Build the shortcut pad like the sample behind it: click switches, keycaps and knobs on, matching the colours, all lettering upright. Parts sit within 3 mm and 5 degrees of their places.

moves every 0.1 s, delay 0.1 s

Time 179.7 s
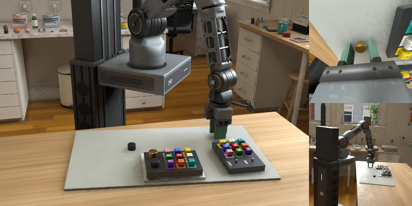C522 R554644528500600500518500402038e533518553

hold
hold
hold
hold
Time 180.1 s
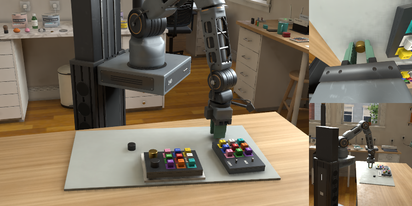C522 R554644528500600500518500402025e533518553

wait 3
R501492499
R501482495
R502474483
R503471468
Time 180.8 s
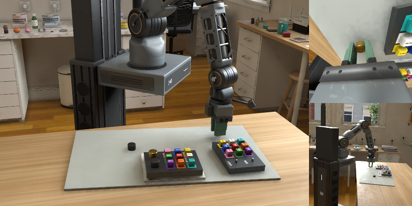C522 R554639526500600499518499402025e530514555

R505478453
R507488444
R508496439
R507500439
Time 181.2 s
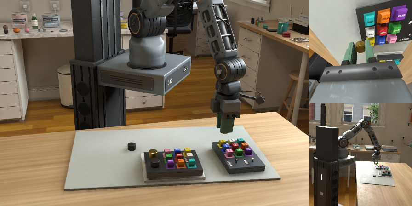C522 R557630504500600500518500402025e527519549

R506503446
R505506454
R504508467
R503508480
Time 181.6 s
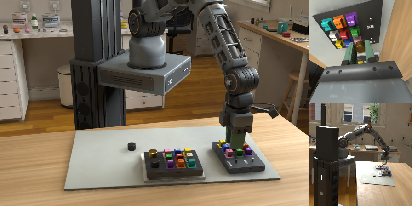C522 R559631482500600500518500402025e527532540

R502507490
R501505496
hold
R500501500
